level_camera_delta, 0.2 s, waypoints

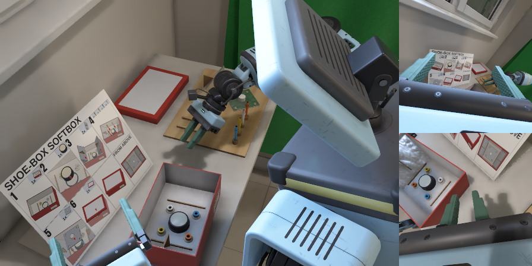R -35 883 896, -57 73 -38, -55 0 84, 26. L -168 555 373, -45 7 89, 86 -24 45, 110. Base. Camera 1027, 0 69 73, 100 0 0

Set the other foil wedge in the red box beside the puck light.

R520500600501531499500 L499501501500500500500 B500500500
